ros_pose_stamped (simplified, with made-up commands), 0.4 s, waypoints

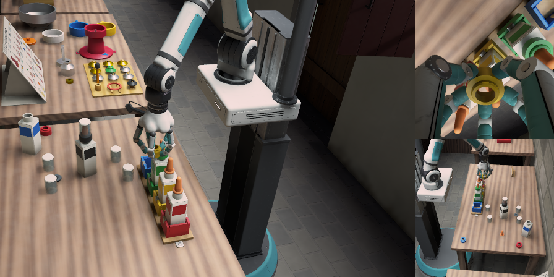R 419 258 249, 1 0 -100, -99 16 -1, 38, tips 0 -27 146, 26 -8 146, 16 22 146, -15 21 146, -25 -8 145. Base. Camera 737 1358 1093, -34 -75 -56, -94 34 11
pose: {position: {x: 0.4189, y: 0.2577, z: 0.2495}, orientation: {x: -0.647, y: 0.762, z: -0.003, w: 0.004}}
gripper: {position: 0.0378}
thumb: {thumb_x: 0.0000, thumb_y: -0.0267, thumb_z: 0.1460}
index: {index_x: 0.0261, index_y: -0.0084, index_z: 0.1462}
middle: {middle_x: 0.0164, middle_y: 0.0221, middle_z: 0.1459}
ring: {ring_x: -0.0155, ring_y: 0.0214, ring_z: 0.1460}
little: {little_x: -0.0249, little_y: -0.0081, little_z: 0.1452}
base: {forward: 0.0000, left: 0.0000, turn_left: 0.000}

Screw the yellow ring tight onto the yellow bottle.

pose: {position: {x: 0.3747, y: 0.2777, z: 0.2712}, orientation: {x: -0.817, y: 0.577, z: 0.002, w: 0.000}}
gripper: {position: 0.0231}
thumb: {thumb_x: 0.0000, thumb_y: -0.0122, thumb_z: 0.1394}
index: {index_x: 0.0051, index_y: -0.0011, index_z: 0.1348}
middle: {middle_x: 0.0043, middle_y: 0.0051, middle_z: 0.1356}
ring: {ring_x: -0.0022, ring_y: 0.0037, ring_z: 0.1353}
little: {little_x: -0.0071, little_y: -0.0019, little_z: 0.1355}
base: {forward: 0.0000, left: 0.0001, turn_left: 0.000}
